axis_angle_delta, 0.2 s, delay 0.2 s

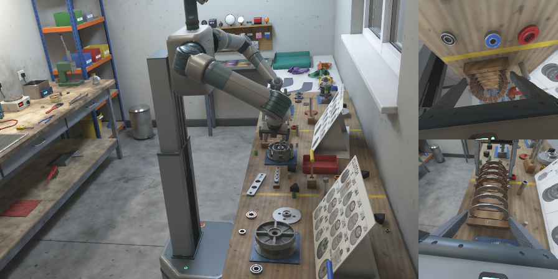R 408 119 60, -7 71 -70, 99 0 -10, 121. L 408 325 65, 0 -71 -71, 100 0 0, 127. Base. Camera 544 -1889 953, -22 89 -40, 98 20 -10

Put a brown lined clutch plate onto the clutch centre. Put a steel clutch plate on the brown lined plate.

right position: 0.0 0.0 0.0; gripper: 9.9
left position: -0.1 0.0 0.0; rotation: -0.85 0.47 0.25 0.2; gripper: 9.9
base: 0.0 0.0 0.0
